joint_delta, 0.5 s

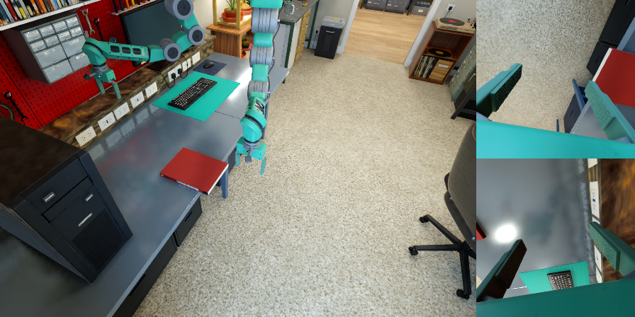R joints 30 -23 78 53 127 139 96, 398 -467 309, 0 0 -100, 0 -100 0, 104. L joints 19 19 9 80 126 140 107, 504 407 246, 0 0 -100, 0 -100 0, 104. Torso joints 545. Base. Camera 1217 674 1060, -64 -29 -71, -43 90 2

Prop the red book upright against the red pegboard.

R499498500502501500502500 L502501500499499500498500 B500514508
